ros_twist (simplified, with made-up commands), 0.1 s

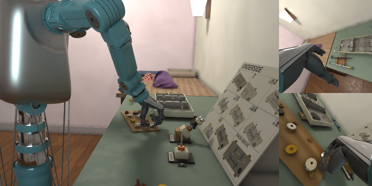R 286 -493 9, 0 0 -100, 94 -35 0, 10, tips 17 29 106, 18 63 108, 6 44 68. L 464 -91 347, 0 0 -100, -100 0 0, 96, tips 15 12 123, 21 -106 124, 4 -106 125. Base. Camera -416 -1132 332, 69 70 -19, 72 -70 2

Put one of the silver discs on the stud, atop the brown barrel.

right_twist: {linear: {x: 0.003, y: -0.002, z: 0.010}, angular: {x: 0.00, y: 0.00, z: 0.00}}
right_gripper: {position: 0.006}
right_thumb: {thumb_x: 0.000, thumb_y: 0.000, thumb_z: 0.000}
right_index: {index_x: 0.000, index_y: 0.000, index_z: 0.000}
right_middle: {middle_x: 0.000, middle_y: 0.000, middle_z: -0.010}
left_twist: {linear: {x: 0.000, y: 0.000, z: 0.000}, angular: {x: 0.00, y: 0.00, z: 0.00}}
left_gripper: {position: 0.096}
left_thumb: {thumb_x: 0.000, thumb_y: 0.000, thumb_z: 0.000}
left_index: {index_x: 0.000, index_y: 0.000, index_z: 0.000}
left_middle: {middle_x: 0.000, middle_y: 0.000, middle_z: 0.000}
cmd_vel: {linear: {x: 0.000, y: 0.000}, angular: {z: 0.00}}
